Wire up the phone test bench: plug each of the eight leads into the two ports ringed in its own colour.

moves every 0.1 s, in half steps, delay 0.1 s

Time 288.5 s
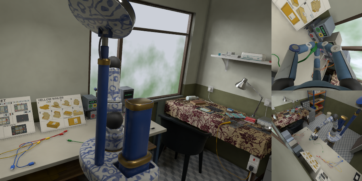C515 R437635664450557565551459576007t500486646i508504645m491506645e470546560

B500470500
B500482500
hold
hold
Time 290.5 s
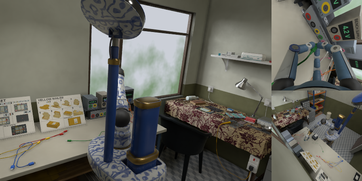C515 R454670694452560564551460576007t500486645i508504645m491506645e475569600

R518574549
R516574549499502499500
R509564548t499514492i495497497m513485489
R500552548
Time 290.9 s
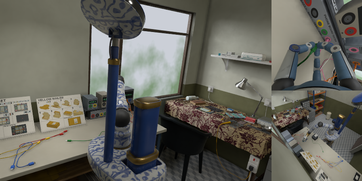C515 R457684703453561564551460576007t500486646i508504645m491506645e476585611

R492536545t499514492i496497498
R483524542t499514493m512485490
R475514540t499514493
R470508538t499514493
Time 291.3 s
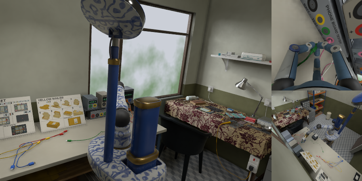C515 R455693714453561563551461576007t500486645i508504645m491506645e476597617

R476504533t499514492i496498498m513484489
R482502524499500499500t499512494i498499499m511486491
R489500514t499511494i499500499m509488492
Rt499510495m509488493
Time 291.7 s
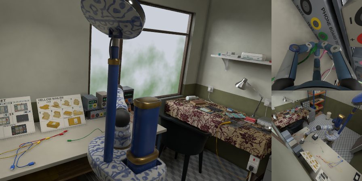C515 R450694721453562563551461576007t500486646i508504645m491506645e475604618

Rt499511494
Rt499511495
hold
hold
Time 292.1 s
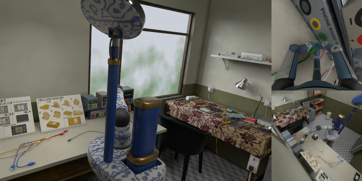C515 R450695721453562563551461576007t500486646i508504645m491506645e474604619

R496498504503500503500
R490498510
R489498511504500501500
R490498510504500501500
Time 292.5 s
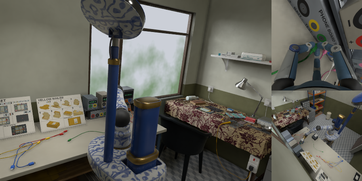C515 R449694722453561564552461576007t500486646i508504645m491506645e474605619

R494498506
hold
hold
R497500506
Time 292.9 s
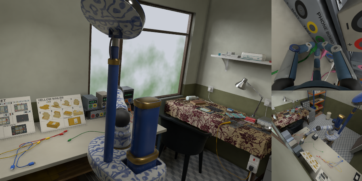C515 R447694723452559565552459575007t500486646i508504645m491506645e474606619

R492500511499498499500
R490500513
R492498511
R492498508
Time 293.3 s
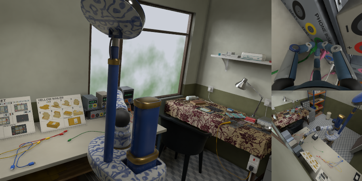C515 R446694725452560564551460576007t500486646i508504645m491506645e474609619

R492498508t499513493i498499499m511487491
R490498510t499514493i496498499m512486490
R492500508t499515491i494496497m514485488
R493498507t499514492m513485489
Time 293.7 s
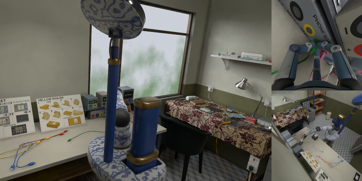C515 R445694726452560564551460576006t500486646i507504644m491506645e473610620

Rt499514493i496498498m513486490
Rt499514493
Rt499514493
Rt499515493i497498499
Rt499515493
R500500500500500500500t499515493
Rt499515492i498499499
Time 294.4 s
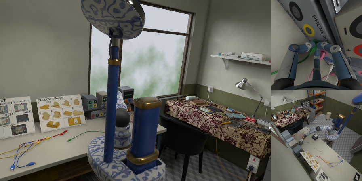C515 R445694727452560564551460576006t500485646i507503644m490505645e473610620

Rt499515492m513486489
R497500503t499515492
R500500500t499515492
Rt499515492
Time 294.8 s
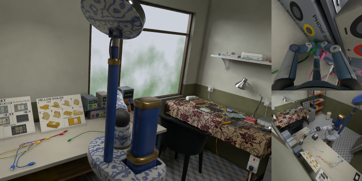C515 R445694726452560564551460576006t500486646i507503645m491506645e473610620

Rt499515492
Rt499515492
Rt499514493m513487490
Rt499507497i499499499m506493496
Rt500499500i501500500m500499500
R497500503m499500500
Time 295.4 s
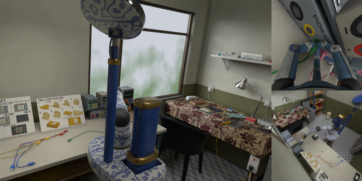C515 R445694726452560564551460576007t500485646i508504645m491506645e473610620

R494500506t500499500i501501500m499500500
R494500506501500501500t500499499i502502500m498501499
R496500504
Rt500499499i504503501
